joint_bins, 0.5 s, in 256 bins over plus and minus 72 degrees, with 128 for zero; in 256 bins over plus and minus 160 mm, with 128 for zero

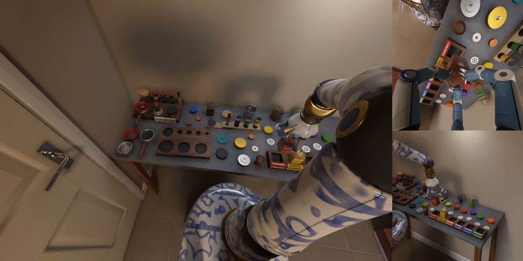R joints 15 3 -12 122 -1 49 -24, 382 -167 994, 8 -7 -99, 100 -3 8, 32, tips 0 -25 132, 20 11 132, -21 12 132. Torso joints 505. Base. Camera 12 159 1519, 58 7 -81, 11 -99 0

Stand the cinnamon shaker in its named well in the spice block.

129 137 127 135 130 113 124 31 128 128 128 128 128 128 128 128 128 128 128 128 128
